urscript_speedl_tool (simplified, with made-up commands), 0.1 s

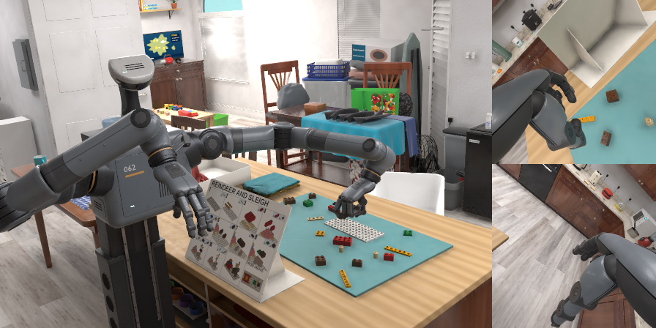R -160 454 1057, 0 100 0, 62 0 -78, 96, tips 17 -13 122, 29 106 123, 6 107 125, -18 107 121. L 285 684 1512, -2 100 -1, 90 2 43, 16, tips 18 -24 107, 26 -69 109, 6 -44 75, -13 -41 67. Base. Camera 862, -2 30 95, 100 8 0

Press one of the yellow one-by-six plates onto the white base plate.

right: speedl(in_tool([0.008, 0.004, 0.003, 0.00, 0.00, 0.00]), a=5)
right: rq_move(0)
right: set_thumb([0.000, 0.000, 0.000])
right: set_index([0.000, 0.000, 0.000])
right: set_middle([0.000, 0.000, 0.000])
right: set_ring([0.000, 0.000, 0.000])
left: speedl(in_tool([-0.160, -0.128, 0.122, -0.10, 0.07, 0.44]), a=5)
left: rq_move(212)
left: set_thumb([0.000, 0.000, 0.000])
left: set_index([0.000, 0.000, 0.000])
left: set_middle([0.000, 0.000, 0.000])
left: set_ring([0.000, 0.000, 0.000])
set_base([0.001, 0.000, -0.01])
